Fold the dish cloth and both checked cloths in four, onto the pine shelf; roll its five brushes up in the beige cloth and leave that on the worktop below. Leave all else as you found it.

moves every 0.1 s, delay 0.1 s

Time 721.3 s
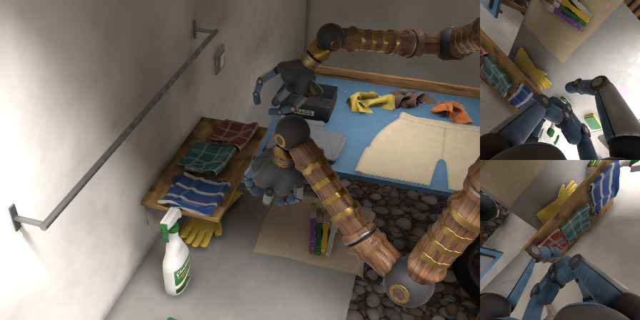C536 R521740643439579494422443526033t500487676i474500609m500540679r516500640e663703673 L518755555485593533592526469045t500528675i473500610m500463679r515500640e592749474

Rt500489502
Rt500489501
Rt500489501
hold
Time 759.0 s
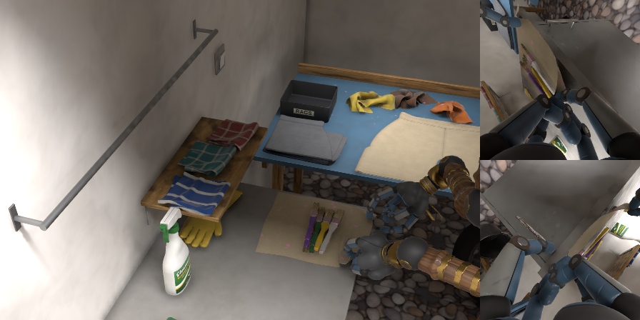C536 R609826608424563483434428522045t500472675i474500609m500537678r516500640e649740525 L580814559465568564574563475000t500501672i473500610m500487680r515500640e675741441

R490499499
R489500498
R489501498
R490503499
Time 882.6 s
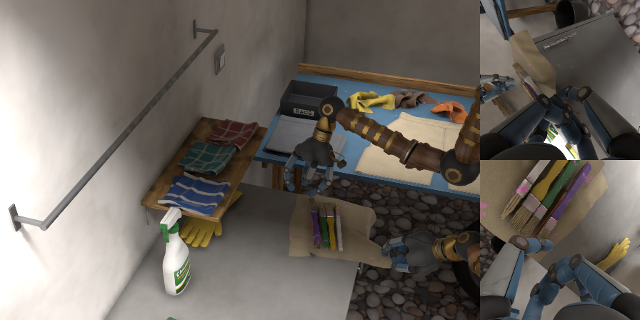C536 R548808629469591473405472515044t500469677i474500609m500532679r517500640e653755586 L609824569442563552568572490000t500508677i473500610m499490678r515500640e655747434

R491500487t500501499
R490500485500501499500
R489500483
R489500482
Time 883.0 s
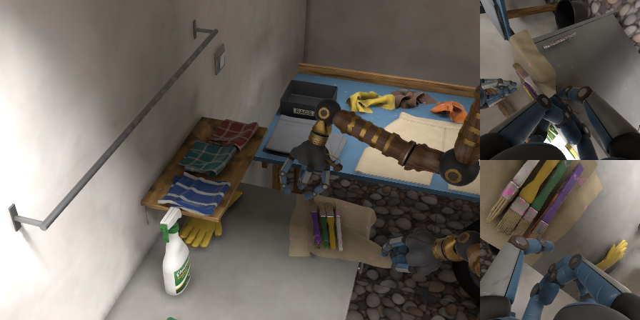C536 R545808624470591473405473515042t500470675i474500609m500532679r517500640e652755586 L609824569442563552568572490000t500508677i473500610m499490678r515500640e655747434

R489501482500501500500
R489502483
R490502483500501499500
R492503484
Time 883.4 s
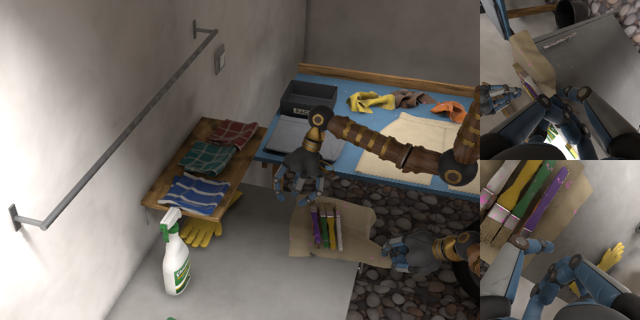C536 R539809616470592474405474516042t500471675i474500609m500532679r517500640e651755585 L609824569442563552568572490000t500508677i473500610m499490678r515500640e655747434

R493504486500501500500
R494504487500501500500
R497505489
R498508491
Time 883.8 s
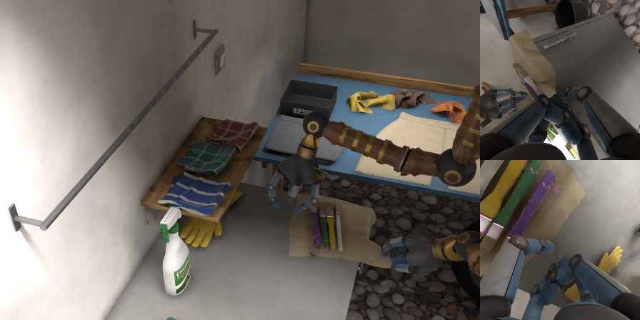C536 R535811611471592474405475518042t500471675i474500609m500532679r517500640e650754585 L609824569442563552568572490000t500508677i473500610m499490678r515500640e655747434

R498511492500500500500
R499512494
R500512495
R500510496
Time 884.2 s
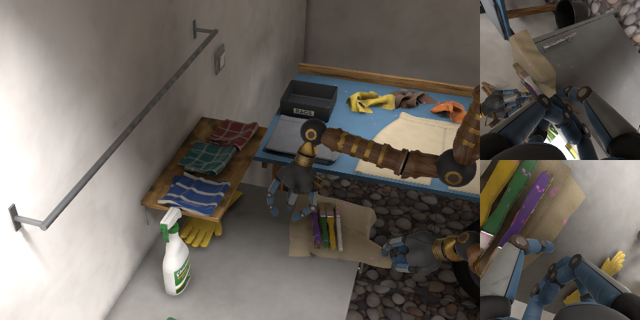C536 R534816607472592474405476518042t500471675i474500609m500532679r517500640e650754584 L609824569442563552568572490000t500508677i473500610m499490678r515500640e655747434

R501505498
hold
hold
hold
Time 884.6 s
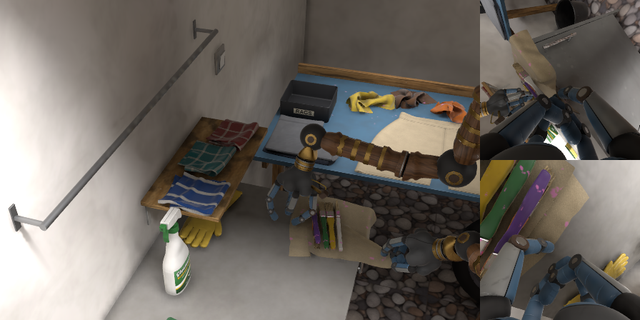C536 R534819606472592474405476518042t500471675i474500609m500532679r517500640e650755584 L609824569442563552568572490000t500508677i473500610m499490678r515500640e655747434

hold
R500500499
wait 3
R501500499
hold
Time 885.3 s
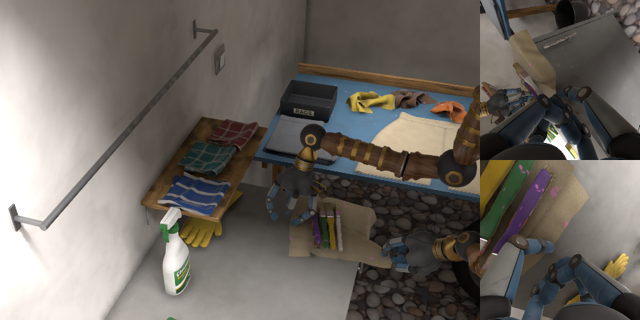C536 R534819606471592474405476518042t500471675i474500609m500532679r517500640e650755584 L609824569442563552568572490000t500508677i473500610m499490678r515500640e655747434

R501500500
R501500500
hold
R501500499
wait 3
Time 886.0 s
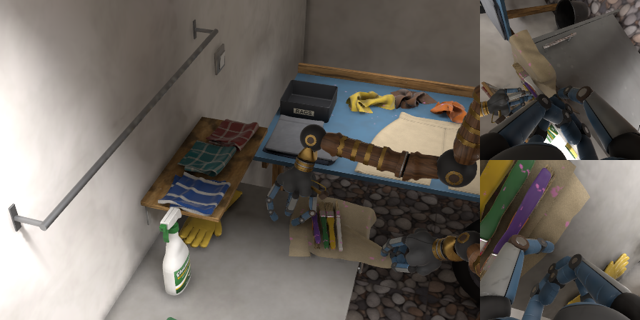C536 R534820606471592474405476518042t500471675i474500609m500532679r517500640e650755584 L609824569442563552568572490000t500508677i473500610m499490678r515500640e655747434

R502501499
R503502499
R504502498
R503501498
R502501499
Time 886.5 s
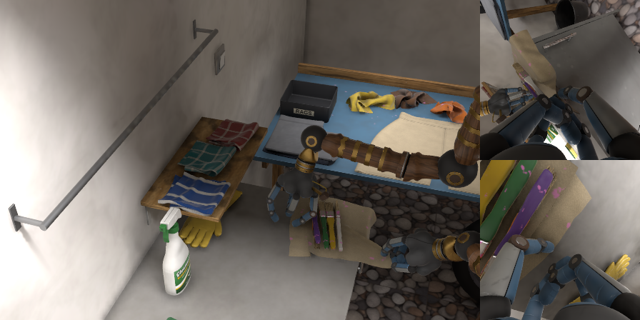C536 R535821606471592474405476518042t500471675i474500609m500532679r516500640e651755584 L609824569442563552568572490000t500508677i473500610m499490678r515500640e655747434

hold
hold
R501499499
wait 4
R501500499
R501501499
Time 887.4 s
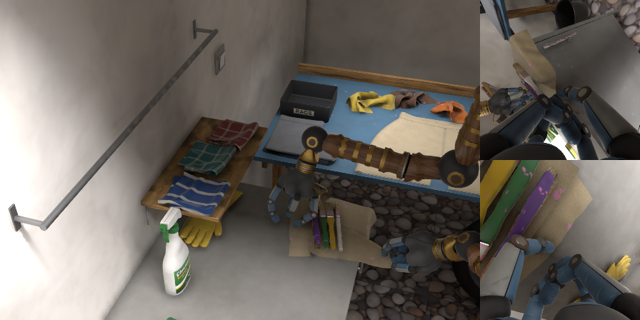C536 R535821605471592474405476518042t500471675i474500609m500532679r517500640e651755584 L609824569442563552568572490000t500508677i473500610m499490678r515500640e655747434

hold
Rt500500499
Rt500501497
R500501500
Rt500501498
